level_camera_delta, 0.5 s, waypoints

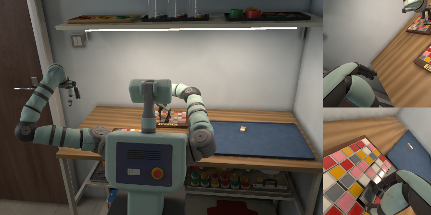R -16 766 1532, -21 98 4, 97 21 -15, 20, tips 13 23 104, 17 55 106, 3 56 105. L -459 551 1331, 0 100 0, -15 0 -99, 81, tips 13 10 103, 18 -89 104, 3 -90 105. Base. Camera 1643, -1 41 91, 100 3 0

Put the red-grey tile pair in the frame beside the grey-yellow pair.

R499504500500500500485t501509498i500492498m500497499 L500500500 B500500500
